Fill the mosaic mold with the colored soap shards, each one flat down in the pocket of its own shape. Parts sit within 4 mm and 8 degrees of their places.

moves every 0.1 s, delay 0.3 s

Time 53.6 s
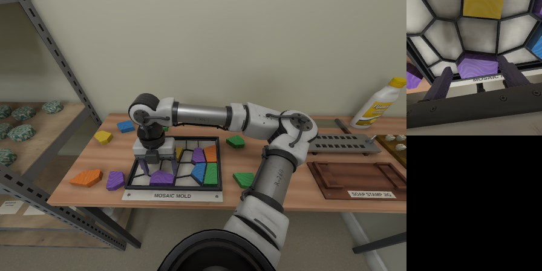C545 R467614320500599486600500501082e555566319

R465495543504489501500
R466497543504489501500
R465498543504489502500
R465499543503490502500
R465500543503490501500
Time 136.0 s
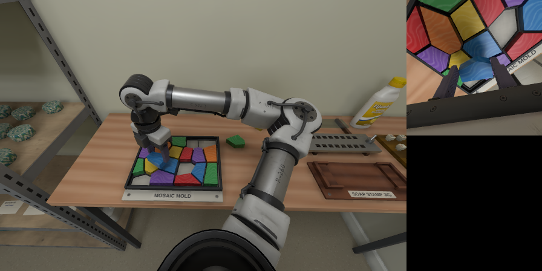C545 R464604329501600500587500451059e552559320

R487508490499485500500
R494506496
R498504499500498500500
R500502500
hold
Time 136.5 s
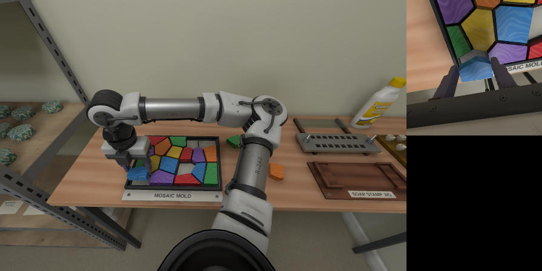C545 R451607319500600500600500499059e539562327

hold
R500501501
R500502502
R499504503500501500500
R499505502
R499508501
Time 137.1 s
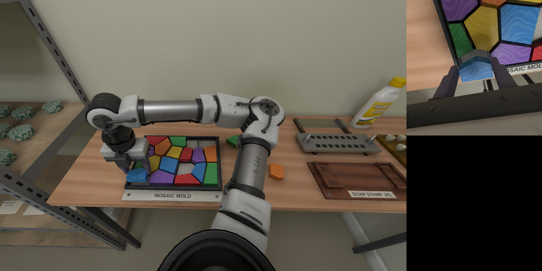C545 R450608319500600500600500501059e539563327

R500511500
R500512500
R500510500
R500507500
R501504500
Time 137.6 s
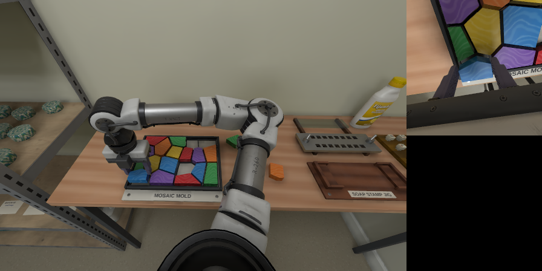C545 R450612319500600500600500500059e539564328

R501502500
hold
hold
R500502500500500501510
R500502500500500501506
